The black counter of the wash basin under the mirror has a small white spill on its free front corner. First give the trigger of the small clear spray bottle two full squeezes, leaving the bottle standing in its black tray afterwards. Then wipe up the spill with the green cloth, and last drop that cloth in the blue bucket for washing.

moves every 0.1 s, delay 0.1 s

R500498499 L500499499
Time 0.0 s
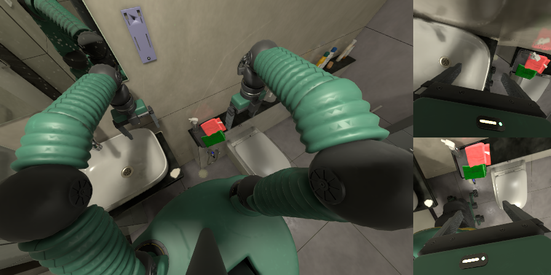C561 R534619335500600500586500551110e543540258 L431631331500600500586500551110e446551255

hold
Le507500502
Le512500503
Le512501503
L500499499501500500460e510501502
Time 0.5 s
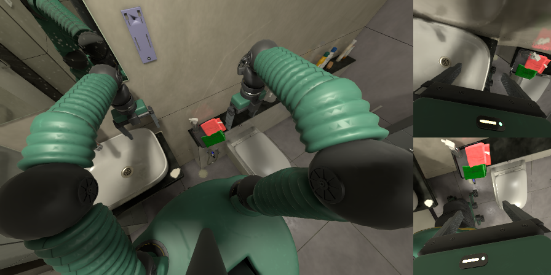C561 R534619335500600500586500551110e543540258 L431631331500600500586500551110e449551255

L503499502502502500460e507500500
L507500506504505501467
L511503512507509501500
L516505516510512501500e499497494
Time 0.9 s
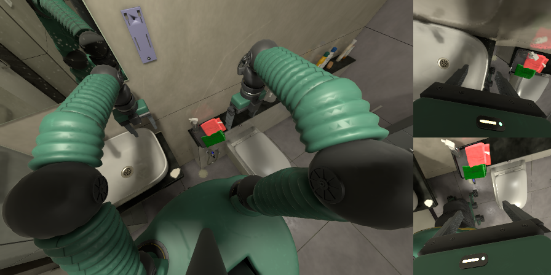C561 R534619335500600500586500551110e543540258 L433632333499600504588499547063e452551255

L518505518511514501500e498496493
L519505519512515502500e498496493
L520505519512515502500
L520505519512514501500
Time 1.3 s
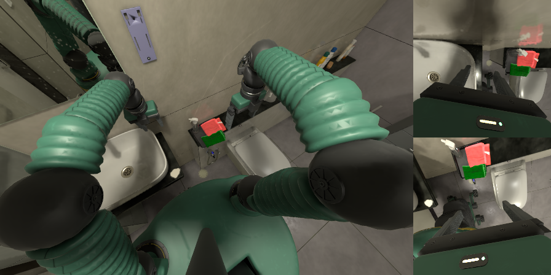C561 R534619335500600500586500551110e543540258 L441635341500598519596495527063e451549252

L520505519512514501500
L520505519513515501500
L521506519513515501500
L521509519513513501500
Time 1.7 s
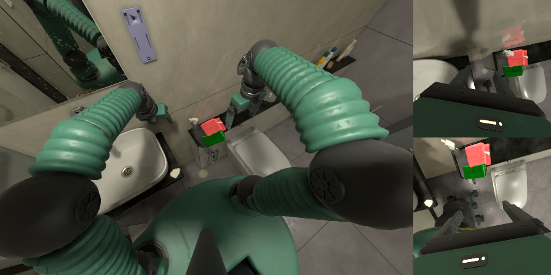C561 R534619335500600500586500551110e543540258 L450638350504593536600494505063e451549251

L522513519515511501500
L524517519516510501500
L525522518518508501500
L526527517519505501500
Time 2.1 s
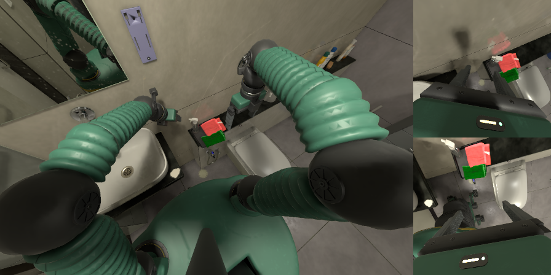C561 R534619335500600500586500551110e543540258 L460644358509584553599497488063e451550253

L525532514519501500500
L525534512519498499500e502518526
L522536510519496499500e500525533
L519537507518494499500e498532539
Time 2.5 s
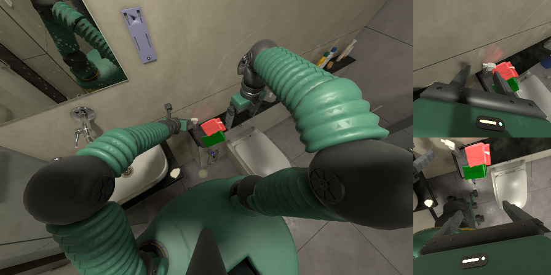C561 R534619335500600500586500551110e543540258 L471660365509564576599501487063e452557264

L517536505517493498500e498539541
L514533503516492498500e499544539
L511525501512494498500e500538530
L507516500508496498500e499528520
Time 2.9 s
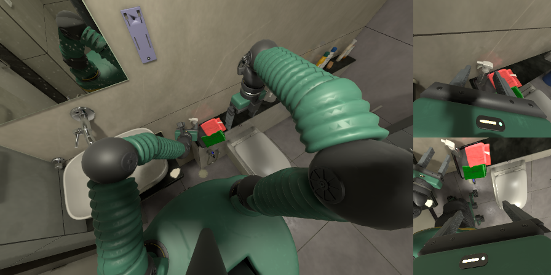C561 R534619335500600500586500551110e543540258 L477673367502548588600501497063e452573279

L504507499e498515510
R499499498
hold
hold
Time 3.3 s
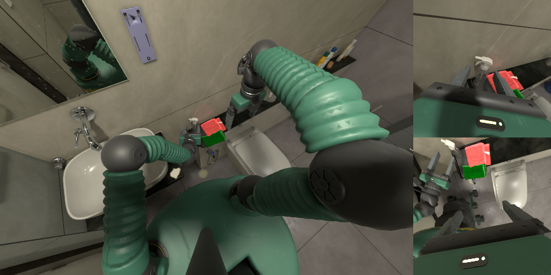C561 R534619335500600500586500551110e543540258 L478676367501544590600500499063e451577281

hold
hold
hold
L499497499
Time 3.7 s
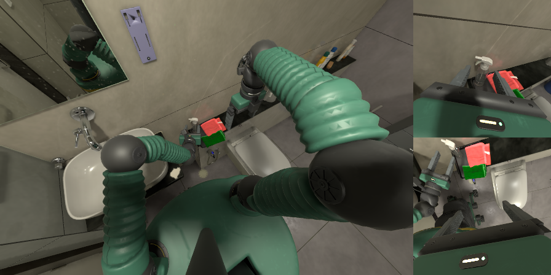C561 R534619335500600500586500551110e543540258 L478676367501544590600500499063e451577281

hold
hold
L500499499501500500497
L500501504503500500496
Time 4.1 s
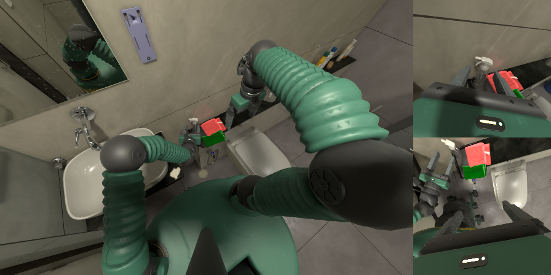C561 R534619335500600500586500551110e543540258 L478676367501544590600500499063e451576281

L500505509505500501500
L500508516508500502500
L500511519510500502500
L499510519508500501500
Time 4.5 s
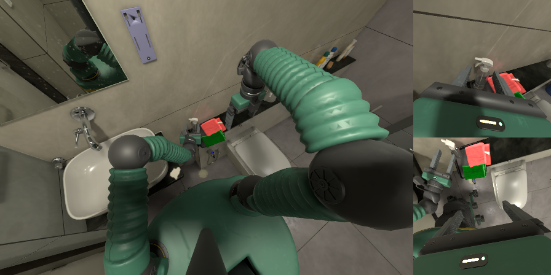C561 R534619335500600500586500551110e543540258 L478679373500536593600502499059e453586286

L499507517e496522509
L500504516e494516506
L500503513
L500501507
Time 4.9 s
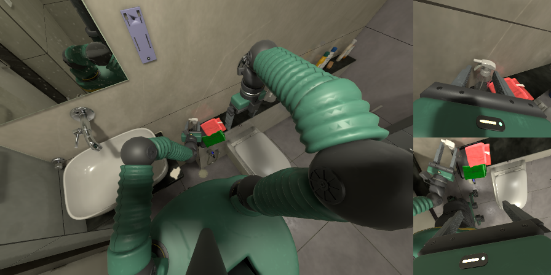C561 R534619335500600500586500551110e543540258 L478683380500531595600503499059e451593289

hold
hold
L499498499501500500497
L499498499501500500496
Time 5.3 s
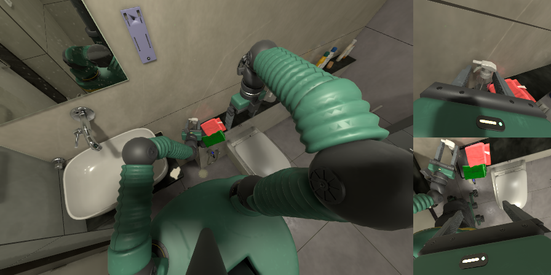C561 R534619335500600500586500551110e543540258 L478683382500531595600503499059e451593289

hold
L500498499500500500497
L500498499
L500498499500500500497
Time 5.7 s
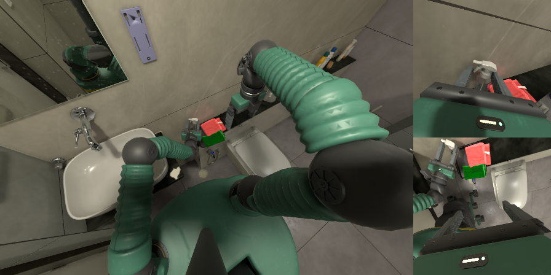C561 R534619335500600500586500551110e543540258 L478683382500531595600503499052e451593289

hold
L500499499500500500497
hold
hold
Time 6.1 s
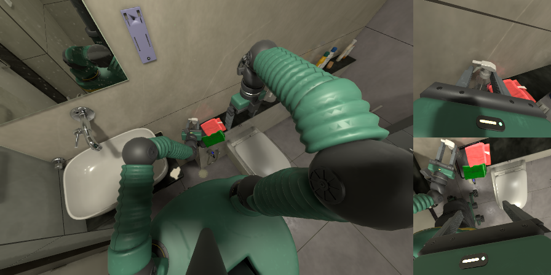C561 R534619335500600500586500551110e543540258 L478683382500531595600503499048e451593289

hold
hold
hold
hold
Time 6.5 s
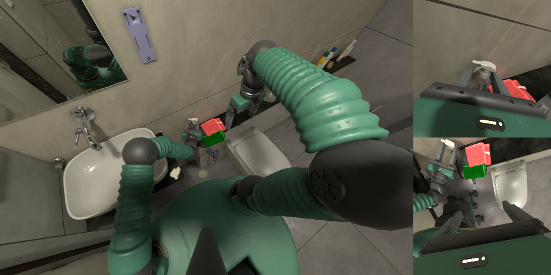C561 R534619335500600500586500551110e543540258 L478683382500531595600503499048e451594289

hold
hold
hold
hold
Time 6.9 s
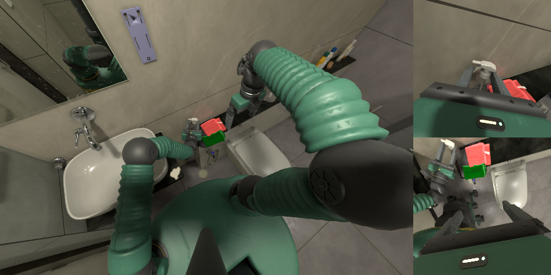C561 R534619335500600500586500551110e543540258 L478683382500531595600503499048e451594289

hold
hold
hold
hold
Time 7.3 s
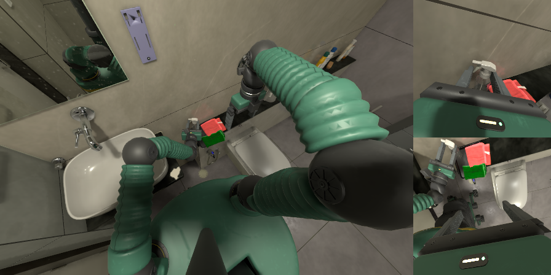C561 R534619335500600500586500551110e543540258 L478683382500531595600503499048e452594289

hold
hold
hold
hold
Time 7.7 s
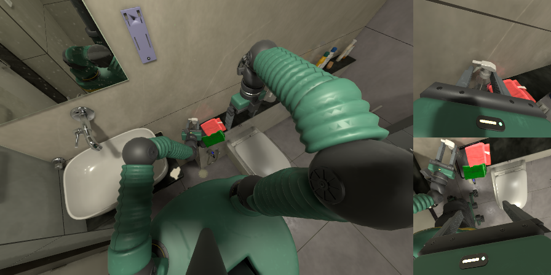C561 R534619335500600500586500551110e543540258 L478683382500531595600503499048e452594289

hold
hold
hold
hold
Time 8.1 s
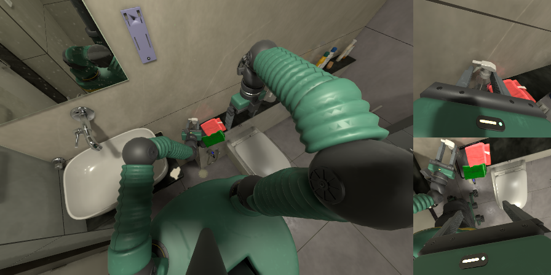C561 R534619335500600500586500551110e543540258 L478683382500531595600503499048e452594289

hold
hold
hold
hold
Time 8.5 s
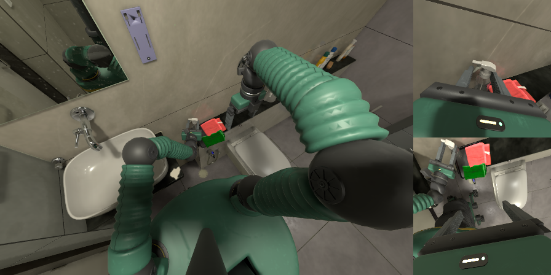C561 R534619335500600500586500551110e543540258 L478683382500531595600503499048e452594289

hold
hold
hold
hold
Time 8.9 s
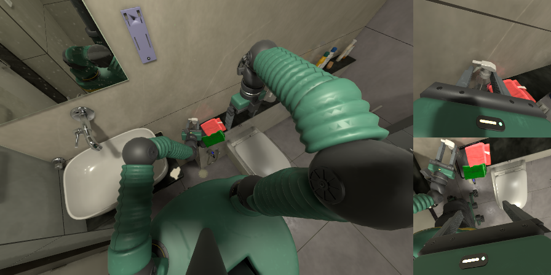C561 R534619335500600500586500551110e543540258 L478683382500531595600503499048e452594289

hold
hold
hold
hold
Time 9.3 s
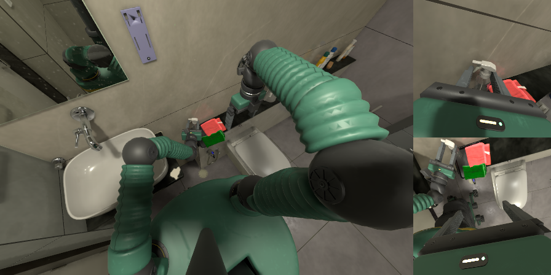C561 R534619335500600500586500551110e543540258 L478683382500531595600503499048e452594289

hold
hold
hold
hold
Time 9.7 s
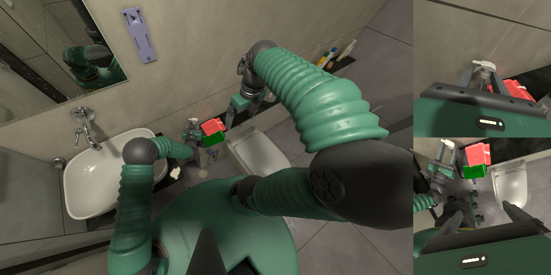C561 R534619335500600500586500551110e543540258 L478683382500531595600503499048e452594289

hold
hold
hold
hold
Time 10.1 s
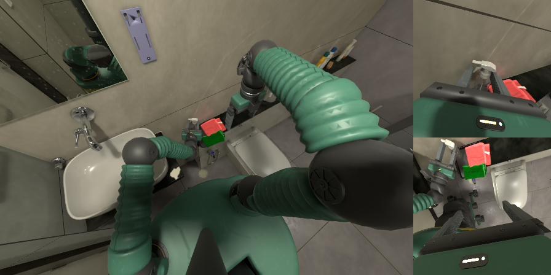C561 R534619335500600500586500551110e543540258 L478683382500531595600503499048e451594289

hold
hold
L506498497
L511497495e501501500
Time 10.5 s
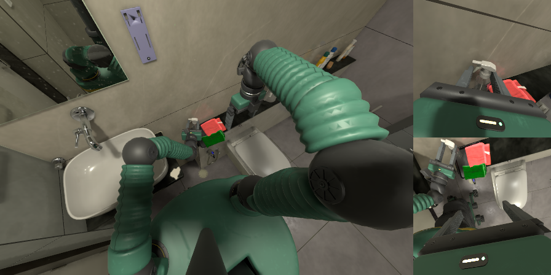C561 R534619335500600500586500551110e543540258 L478683382500531595600503499048e452593289

hold
L502498498
hold
hold
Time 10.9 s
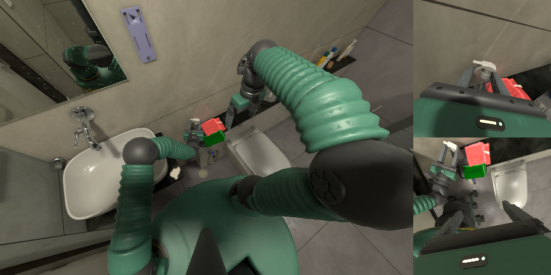C561 R534619335500600500586500551110e543540258 L481682380500531595600503499047e452593289

L500498499500500500460
L500498499500500500460
L500498499500500500490
L500497499500500500490
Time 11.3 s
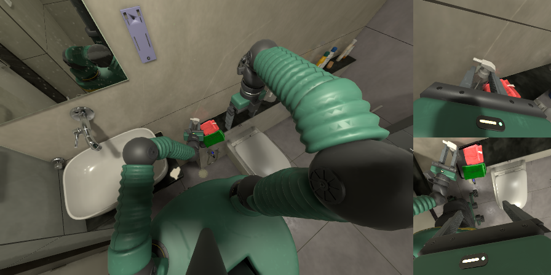C561 R534619335500600500586500551110e543540258 L481682380500531595600503499038e452593289

L500497499501500500490
L500498499501500500490
L499498499500500500490
L499498499500500500490
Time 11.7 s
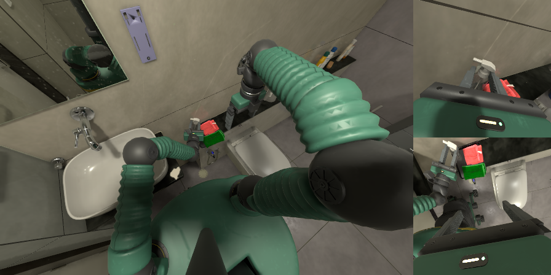C561 R534619335500600500586500551110e543540258 L481682380500531595600503499037e452593289

hold
L500498499
hold
hold
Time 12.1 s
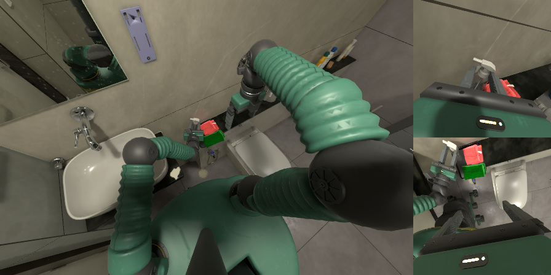C561 R534619335500600500586500551110e543540258 L481682380500531595600503499037e452593289

L500498499500500500509
hold
L500498499500500500509
L500499499
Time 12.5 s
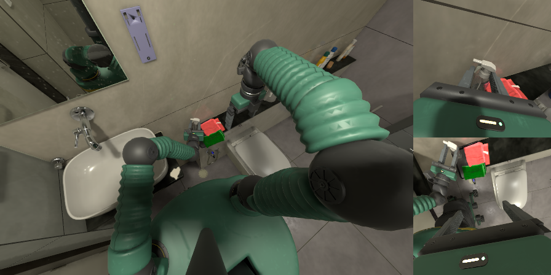C561 R534619335500600500586500551110e543540258 L481682380500531595600503499045e452593289

L499499499501500500509
L499500499
L499500499500500500509
hold
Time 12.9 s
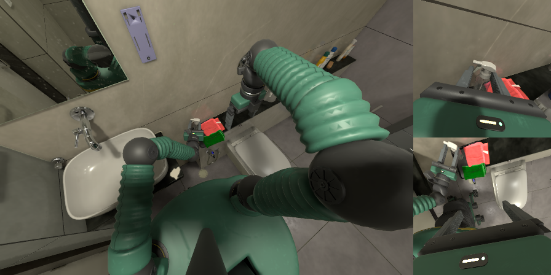C561 R534619335500600500586500551110e543540258 L481682381500530595600502499046e452594289

L500500499
hold
hold
L500500499500500500510
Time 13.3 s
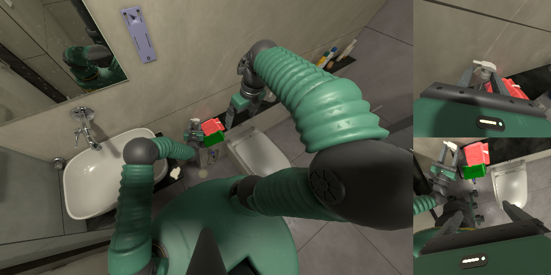C561 R534619335500600500586500551110e543540258 L481682381500530595600502499046e452594289

L500500499500500500507
hold
hold
hold
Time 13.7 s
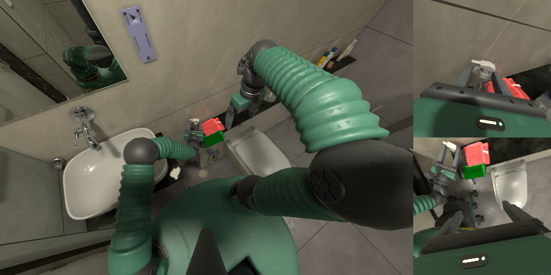C561 R534619335500600500586500551110e543540258 L481683380500530595600502499053e452594289

hold
L500498499500500500460
L500498499500500500460
L499499499500500500460
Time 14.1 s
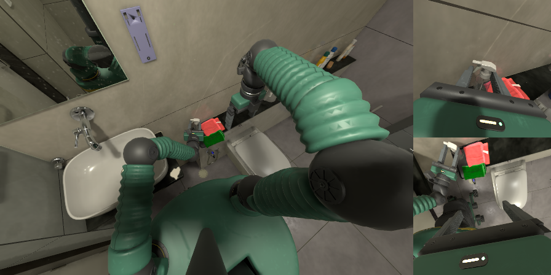C561 R534619335500600500586500551110e543540258 L481683380500531595600502499038e452594289

L500498499500500500490
L499497499500500500490
L500497499500500500490
L500496499
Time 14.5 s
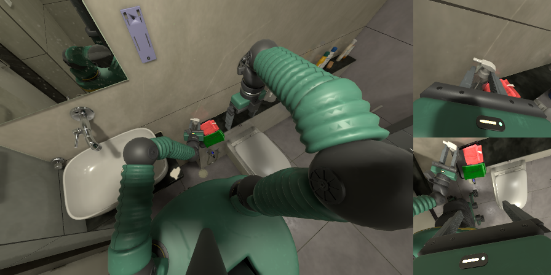C561 R534619335500600500586500551110e543540258 L481683380500531595600502499037e452594289

L500497499
hold
hold
hold
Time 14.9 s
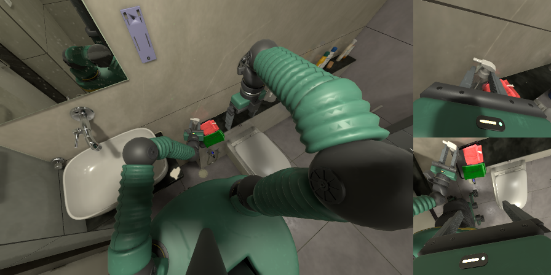C561 R534619335500600500586500551110e543540258 L481682380500531595600502499037e452593289

hold
L500498499500500500509
hold
L500498499500500500509
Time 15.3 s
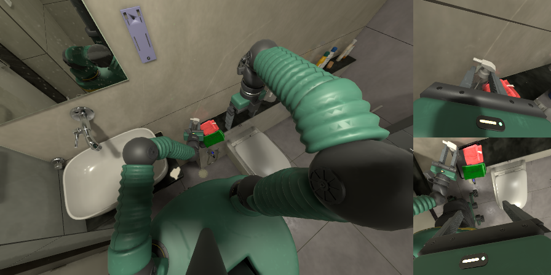C561 R534619335500600500586500551110e543540258 L481682380500531595600502499042e452593289

L499499499501500500509
L500499499501500500509
L500499499500500500509
L500499499500500500509
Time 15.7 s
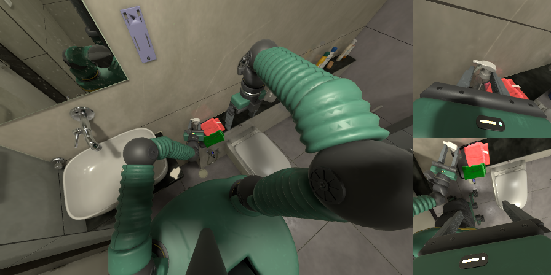C561 R534619335500600500586500551110e543540258 L481682381500530595600502499046e452594289

L500499498500500500509
hold
L500500499499500500509
hold
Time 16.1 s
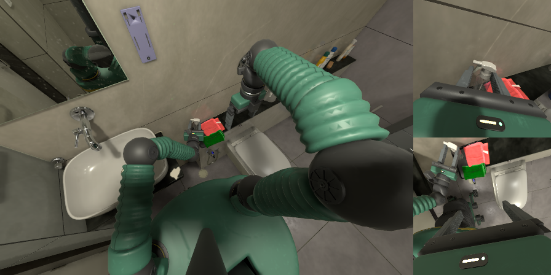C561 R534619335500600500586500551110e543540258 L481682380500530595600502499047e452594289

hold
L500500499500500500525
hold
hold
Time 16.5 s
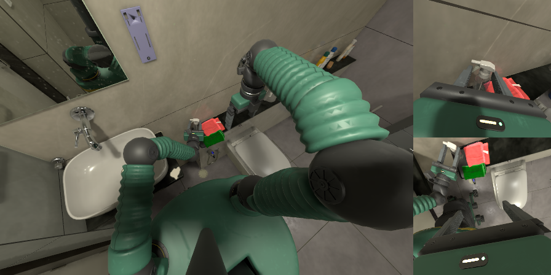C561 R534619335500600500586500551110e543540258 L481683380500531595600502499068e452594289

L499497499
hold
hold
hold
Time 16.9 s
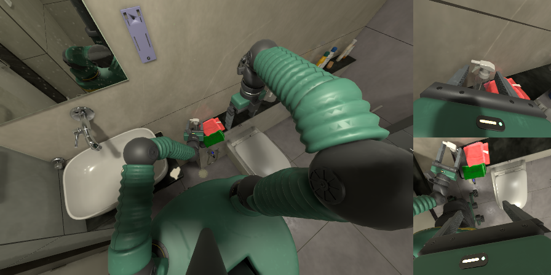C561 R534619335500600500586500551110e543540258 L481683380500531595600502499072e452594289

L500496491
L500493482
L499488471
L498484464499498500500
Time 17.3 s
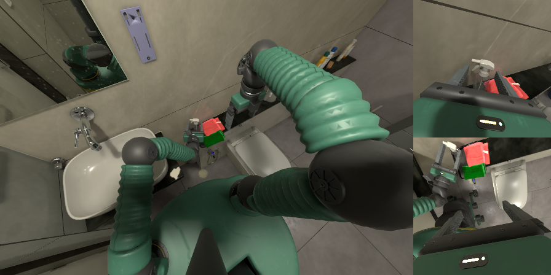C561 R534619335500600500586500551110e543540258 L481681376500531595600502499072e451590288

L494480466496493498500
L489477473493488496500
L486476479491485496500
L485477482490485496500
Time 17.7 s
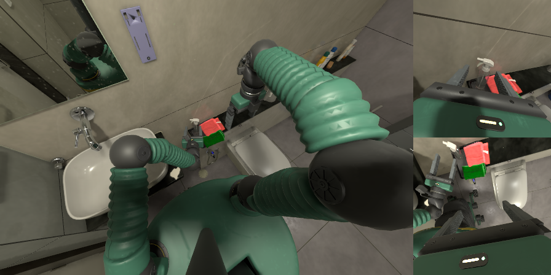C561 R534619335500600500586500551110e543540258 L478673363490538592599499511072e452577281

L485477484490484495500
L485477484490484495500
L486477483490484495500
R500499499500500500465 L487477482490484495500
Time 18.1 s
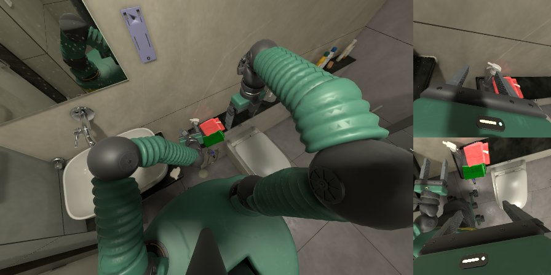C561 R534619335500600500586500551110e543540258 L472664356474551582594496532072e452564272

R497506502 L487476482490484495500e498480480
R494515506 L487475481489484495500
R489527511501501500500 L485474480488486494500
R486537515 L485472478487488493500
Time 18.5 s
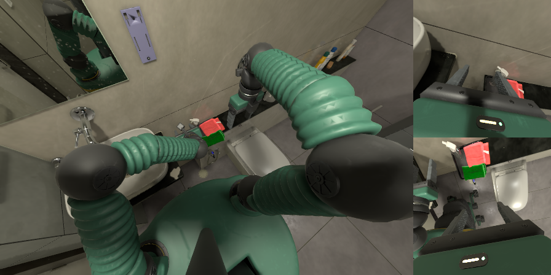C561 R532626338500600500586500551075e541540263 L465653348461566564583496555072e451556262

R484544518500501500500 L484469475485490493500
R483547519500501500500 L484467474484492492500
R483548520501502500500 L483466473484495491500
R483547520 L484464472484498490500
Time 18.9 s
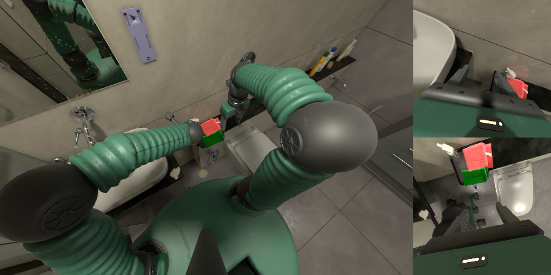C561 R526643345500600499587500550075e535541278 L459642339462580546577499564072e446548249

R483547520 L485464472484501489500
R482547520501501501500 L485465473484503489500
R482548521501502500500 L486467475484506489500
R483547521502502500500 L487468476485507489500
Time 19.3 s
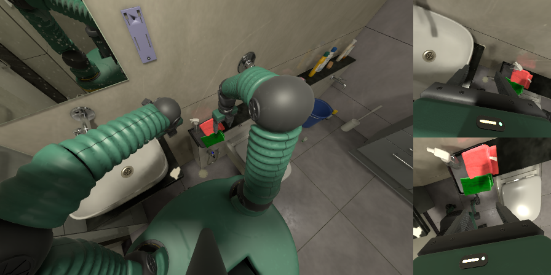C561 R518666355500600499588500547075e527547297 L452627327478594525579502561072e443544237

R483545520 L488470476487507489500
R484542518502501501500 L489472477488507490500e482502496
R488532513 L491477482490506492500e477505502
R492521509 L493484488493504495500e478506505
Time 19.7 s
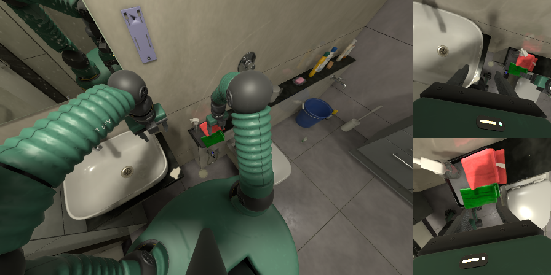C561 R512683362500600499589500546075e521557311 L448617319492599512585501553072e438544234

R496510505 L497491493496502497500
hold
hold
hold
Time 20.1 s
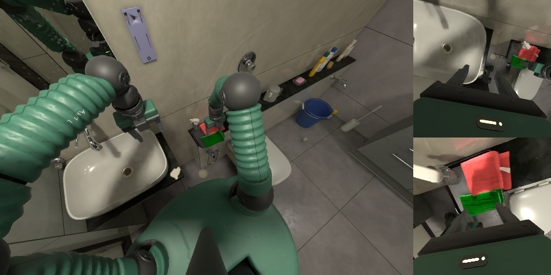C561 R511687364500600500589500546075e520559313 L447614317496600507586500551072e435544235

hold
hold
R500498499
R500497498
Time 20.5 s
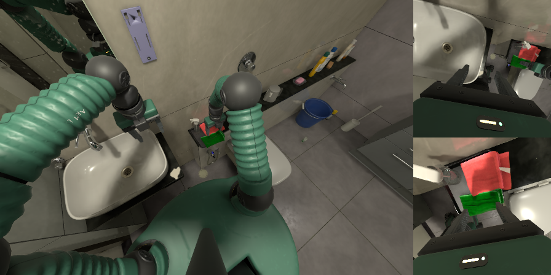C561 R511687364500600500589500546075e520559313 L447614317496600507586500551072e435545235

hold
R500497499
hold
hold
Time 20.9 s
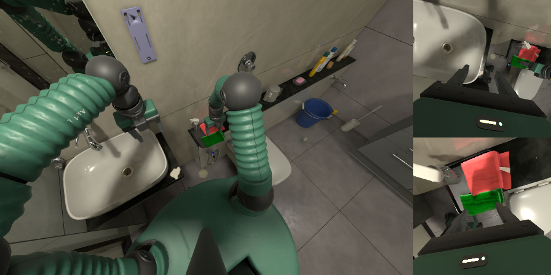C561 R511686364500600501589500546075e520559313 L447614317496600507586500551072e435545235

hold
R500505499
R500513499500499500500
R500524499500498500500
